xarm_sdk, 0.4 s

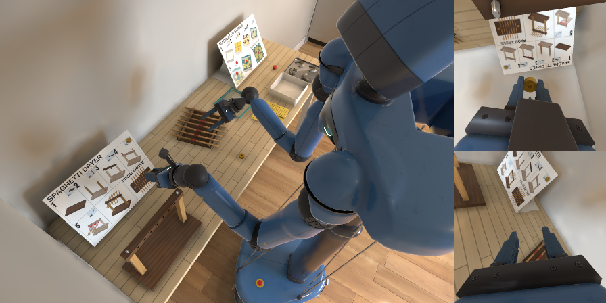R 509 -250 278, 72 39 -58, 69 -54 49, 50. L 602 110 359, 81 -16 -57, 39 87 31, 27. Base. Camera 240 566 1234, 12 -58 -81, -97 -26 4
right.set_servo_cartesian([508.9, -250.2, 278.4, 139.6, -40.8, 81.0])
right.set_gripper_position(449)
left.set_servo_cartesian([602.0, 110.3, 359.4, 151.6, 49.7, 133.2])
left.set_gripper_position(243)
base.move(0.0, 0.0, 0.0)

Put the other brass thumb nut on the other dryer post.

right.set_servo_cartesian([510.3, -250.5, 277.7, 139.7, -40.9, 81.0])
left.set_servo_cartesian([603.3, 110.0, 358.9, 151.6, 49.6, 133.2])
left.set_gripper_position(0)
base.move(-94.2, 6.6, -0.3)
